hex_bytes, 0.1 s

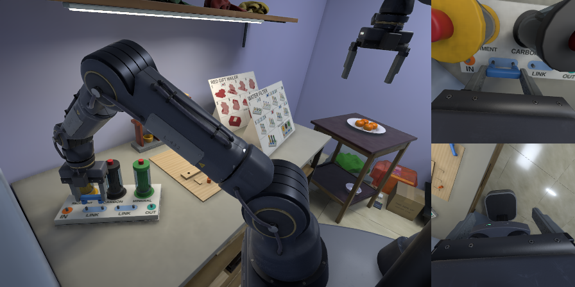R 443 117 642, 0 100 0, 99 0 -12, 110. L -343 520 510, 0 100 0, 99 0 14, 63. Base. Camera 603, 4 50 86, 100 -8 0

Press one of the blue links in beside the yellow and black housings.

8008008008008008000008027FF816800800800862800800800
